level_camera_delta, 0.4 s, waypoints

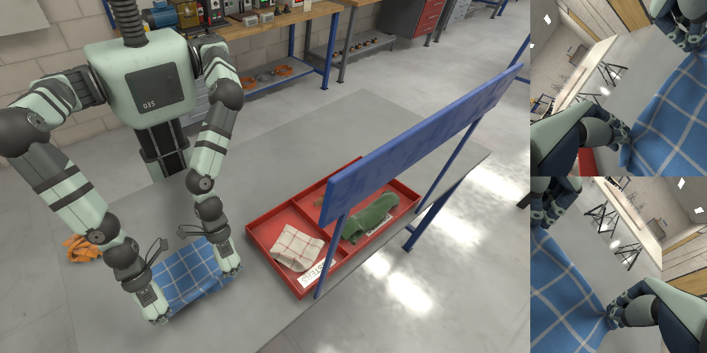R -256 715 224, -2 100 2, 60 3 -80, 0, tips 12 36 105, 18 42 105, 4 41 106, -11 38 102. L -113 714 325, -2 100 2, -50 -3 87, 0, tips 13 -36 106, 18 -46 106, 2 -40 106, -11 -38 102. Base. Camera 770, -1 72 69, 100 1 0

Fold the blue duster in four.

R509518487498500499500t504529484i498483492m500490494 L508518486497500499500t503466483i497520491m503510494r500499500 B500500500
